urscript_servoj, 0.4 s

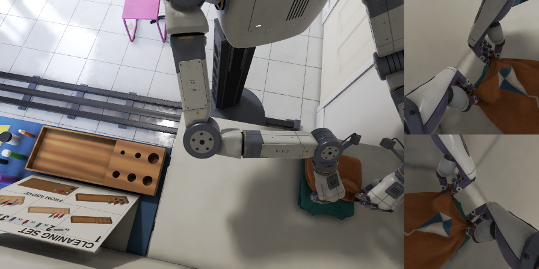R joints 54 9 -81 86 15 -73 71, 563 80 106, 8 1 -100, 98 17 9, 0, tips 20 39 124, 31 56 126, 4 48 126, -12 46 122, -28 49 109. L joints 32 29 -26 80 64 -67 -42, 610 189 108, 5 -7 -100, -56 83 -8, 1, tips 16 -32 124, 21 -49 125, 2 -47 126, -13 -47 122, -28 -49 109. Torso joints 782. Base. Camera 525 -294 893, -30 6 -95, 25 97 -2
servoj([0.9387, 0.1581, -1.4134, 1.5074, 0.2640, -1.2792, 1.2334]) # right
rq_move(255) # right
set_thumb([0.020, 0.039, 0.124]) # right
set_index([0.031, 0.056, 0.126]) # right
set_middle([0.004, 0.048, 0.126]) # right
set_ring([-0.012, 0.046, 0.122]) # right
set_little([-0.028, 0.049, 0.109]) # right
servoj([0.5664, 0.5021, -0.4570, 1.3898, 1.1253, -1.1681, -0.7369]) # left
rq_move(252) # left
set_thumb([0.016, -0.032, 0.124]) # left
set_index([0.021, -0.049, 0.125]) # left
set_middle([0.002, -0.047, 0.126]) # left
set_ring([-0.013, -0.047, 0.122]) # left
set_little([-0.028, -0.049, 0.109]) # left
set_torso([0.782])
set_base([0.000, 0.000, 0.0000])

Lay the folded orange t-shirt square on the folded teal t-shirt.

servoj([0.9324, 0.1585, -1.4141, 1.4999, 0.2568, -1.2726, 1.2372]) # right
rq_move(254) # right
set_thumb([0.020, 0.073, 0.106]) # right
set_index([0.019, 0.036, 0.117]) # right
set_middle([0.005, 0.037, 0.119]) # right
servoj([0.5664, 0.4942, -0.4605, 1.3749, 1.1213, -1.1574, -0.7464]) # left
rq_move(255) # left
set_thumb([0.019, -0.066, 0.108]) # left
set_index([0.018, -0.027, 0.114]) # left
set_middle([0.005, -0.037, 0.120]) # left
set_base([0.000, 0.000, 0.0002])
